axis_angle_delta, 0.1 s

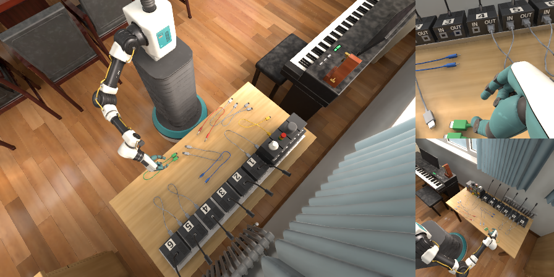R 515 -436 81, 23 66 -71, 94 -34 -2, 17, tips 15 25 124, 15 69 125, 6 43 74, -10 40 66, -21 39 60. Base. Camera 881 -443 1199, -25 24 -94, 69 72 0

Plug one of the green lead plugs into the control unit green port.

position: -0.4 0.5 -1.2; rotation: 0.00 -0.08 1.00 9.9; gripper: 1.6; thumb: 0.0 0.1 0.0; index: 0.0 0.1 0.0; middle: 0.0 0.0 0.0; ring: 0.0 0.0 0.0; little: 0.0 0.0 0.0
base: 0.0 0.0 0.0
